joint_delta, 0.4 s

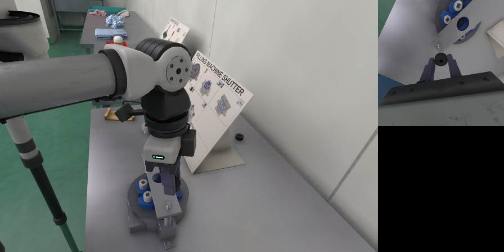R joints 107 103 -80 133 -79 85 -128, 527 -221 181, 9 -5 -99, 42 91 -1, 31. Torso joints 686. Base. Camera 462 -500 503, 25 79 -56, 97 -24 8

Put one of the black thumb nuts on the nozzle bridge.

R514494486511486496497469 B500500500
